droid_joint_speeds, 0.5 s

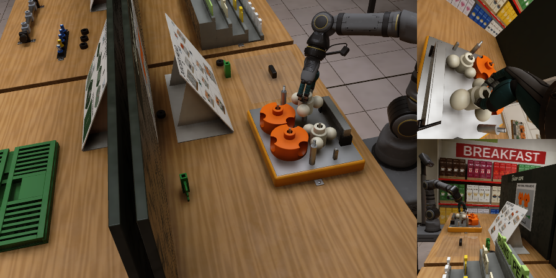R joints 22 -13 -21 113 33 79 -95, 328 -129 145, 1 -1 -100, 70 71 0, 24, tips 14 21 104, 18 57 105, 3 57 105. Torso joints 396. Base. Camera 770 867 949, -9 -74 -67, -98 19 -8

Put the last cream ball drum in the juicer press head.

[0.00, 0.03, -0.02, 0.15, 0.03, -0.14, -0.12, 0.89, 0.000, 0.000, 0.000, 0.000, 0.000, 0.000, 0.000, 0.000, 0.000, 0.000, 0.000, 0.000, 0.000]
